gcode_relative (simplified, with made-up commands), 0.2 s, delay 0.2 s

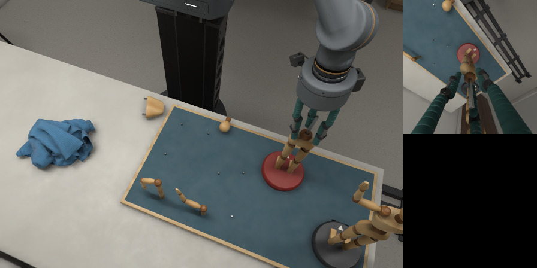R 371 491 264, 6 12 -99, -100 1 -6, 43. Base. Camera 800 379 891, -46 -17 -87, -36 93 1

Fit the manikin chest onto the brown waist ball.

G91 G1 X5.3 Y-7.1 Z16.5 A1.2 B-0.1 C-1.1 S43.3
